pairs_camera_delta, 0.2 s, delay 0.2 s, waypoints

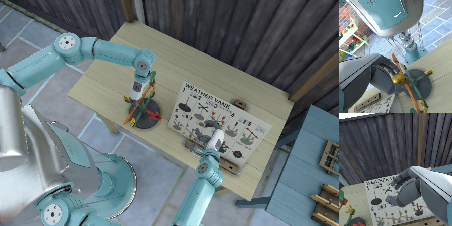R 129 56 974, -41 -38 83, 84 -51 18, 30, tips 15 24 124, 24 69 125, 7 69 125. L -136 -80 1124, 5 12 99, 37 -92 10, 36, tips 16 -21 125, 24 -72 126, 7 -72 125. Base. Camera 1266, -1 -35 -94

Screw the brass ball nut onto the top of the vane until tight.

R: position x=+0 y=+0 z=+1 rotation rx=-0.1 ry=+0.2 rz=-0.2 grip=+1 thumb thumb_x=+0 thumb_y=+0 thumb_z=+0 index index_x=+0 index_y=+0 index_z=+0 middle middle_x=+0 middle_y=+0 middle_z=+0 | L: position x=+1 y=-1 z=+0 rotation rx=-0.2 ry=-18.8 rz=-50.7 thumb thumb_x=+0 thumb_y=+0 thumb_z=+0 index index_x=+0 index_y=+0 index_z=+0 middle middle_x=+0 middle_y=+0 middle_z=+0 | base forward=+0 left=+0 turn_left=+0.0
